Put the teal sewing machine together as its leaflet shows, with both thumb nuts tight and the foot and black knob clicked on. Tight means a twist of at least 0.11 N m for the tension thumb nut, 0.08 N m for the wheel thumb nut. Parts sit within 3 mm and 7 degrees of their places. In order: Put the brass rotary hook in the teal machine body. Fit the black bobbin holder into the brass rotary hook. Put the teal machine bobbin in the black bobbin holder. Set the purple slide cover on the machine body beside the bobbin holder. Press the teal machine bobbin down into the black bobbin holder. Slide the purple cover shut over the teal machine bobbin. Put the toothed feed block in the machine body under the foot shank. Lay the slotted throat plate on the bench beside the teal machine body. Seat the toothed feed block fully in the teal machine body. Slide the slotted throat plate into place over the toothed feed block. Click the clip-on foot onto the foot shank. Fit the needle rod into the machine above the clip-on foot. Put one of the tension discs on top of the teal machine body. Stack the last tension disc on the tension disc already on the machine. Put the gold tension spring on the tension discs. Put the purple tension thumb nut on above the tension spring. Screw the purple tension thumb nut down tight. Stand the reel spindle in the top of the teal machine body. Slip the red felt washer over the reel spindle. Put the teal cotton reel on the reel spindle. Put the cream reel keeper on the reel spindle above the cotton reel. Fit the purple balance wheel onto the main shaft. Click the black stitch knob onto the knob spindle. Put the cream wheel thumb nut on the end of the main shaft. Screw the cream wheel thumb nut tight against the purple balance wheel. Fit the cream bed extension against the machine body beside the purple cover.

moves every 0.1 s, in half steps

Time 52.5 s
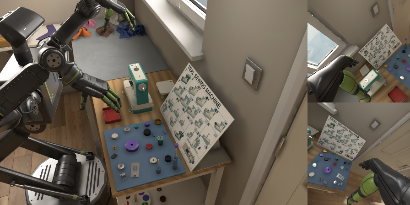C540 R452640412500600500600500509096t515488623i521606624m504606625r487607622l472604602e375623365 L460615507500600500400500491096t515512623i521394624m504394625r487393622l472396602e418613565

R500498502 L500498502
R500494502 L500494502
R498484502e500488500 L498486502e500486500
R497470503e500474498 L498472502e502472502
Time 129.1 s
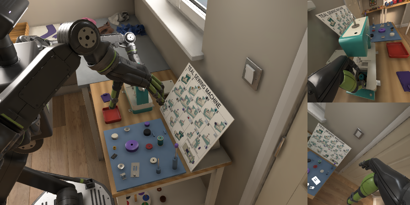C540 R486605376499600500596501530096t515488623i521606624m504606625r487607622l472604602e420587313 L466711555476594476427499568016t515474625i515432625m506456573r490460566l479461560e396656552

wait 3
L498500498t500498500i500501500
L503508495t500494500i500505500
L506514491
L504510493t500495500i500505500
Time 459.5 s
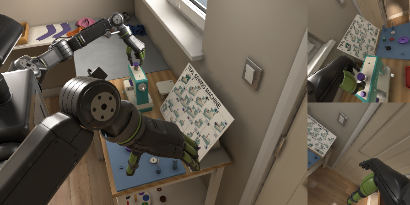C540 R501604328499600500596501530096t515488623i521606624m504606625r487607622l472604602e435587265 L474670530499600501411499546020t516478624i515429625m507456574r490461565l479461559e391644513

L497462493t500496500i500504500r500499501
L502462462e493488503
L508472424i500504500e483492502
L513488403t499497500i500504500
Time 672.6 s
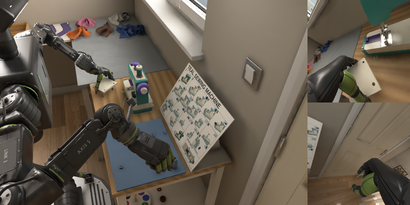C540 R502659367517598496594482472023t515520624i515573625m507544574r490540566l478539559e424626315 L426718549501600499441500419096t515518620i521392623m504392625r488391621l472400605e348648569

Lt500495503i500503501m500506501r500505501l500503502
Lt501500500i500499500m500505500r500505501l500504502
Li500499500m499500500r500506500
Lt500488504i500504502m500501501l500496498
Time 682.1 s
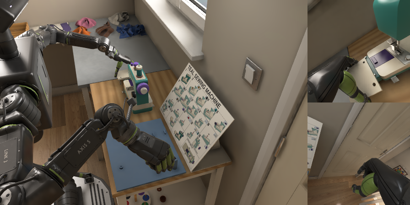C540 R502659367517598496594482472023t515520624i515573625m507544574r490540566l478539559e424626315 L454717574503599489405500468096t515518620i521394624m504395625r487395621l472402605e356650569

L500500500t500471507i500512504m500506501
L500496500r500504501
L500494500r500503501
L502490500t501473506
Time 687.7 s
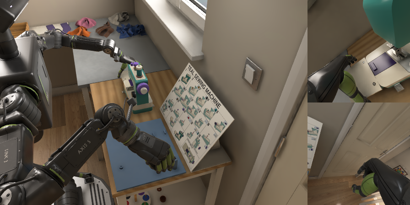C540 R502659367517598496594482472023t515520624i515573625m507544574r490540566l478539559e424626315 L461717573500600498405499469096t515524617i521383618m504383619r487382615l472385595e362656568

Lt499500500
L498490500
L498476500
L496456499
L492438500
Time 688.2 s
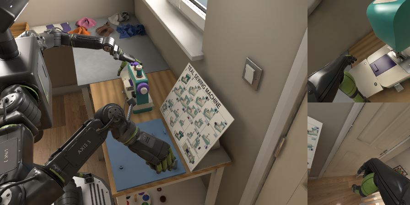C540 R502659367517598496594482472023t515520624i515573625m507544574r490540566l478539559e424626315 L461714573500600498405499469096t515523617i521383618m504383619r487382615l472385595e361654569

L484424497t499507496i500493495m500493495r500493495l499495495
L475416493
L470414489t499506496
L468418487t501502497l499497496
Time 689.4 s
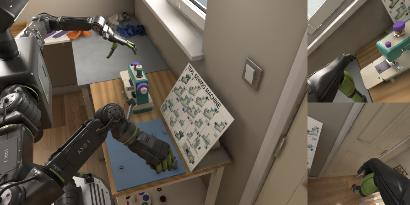C540 R502659367517598496594482472023t515520624i515573625m507544574r490540566l478539559e424626315 L451684570500600498405499469096t515530612i521376613m504376613r487375610l471382591e352637572

hold
hold
hold
hold
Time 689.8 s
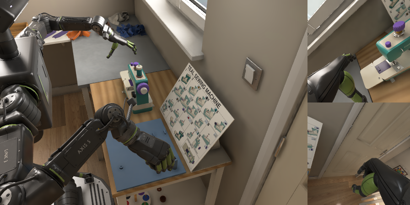C540 R502659367517598496594482472023t515520624i515573625m507544574r490540566l478539559e424626315 L451684570500600498405499469096t515530612i521376613m504376613r487375610l471382591e352637572

done
